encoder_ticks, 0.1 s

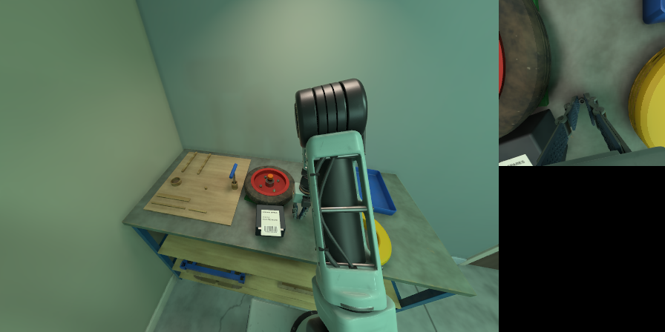R joints -22 39 -25 115 30 32 -26, 470 12 921, 1 0 -100, 3 -100 0, 20. Torso joints 448. Base. Camera 2 151 1593, 74 14 -65, 19 -98 0
1799,2496,1768,3357,2391,2407,1756,20,448,0,0,2048

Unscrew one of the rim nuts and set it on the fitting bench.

1768,2467,1731,3361,2386,2438,1823,20,448,0,0,2048
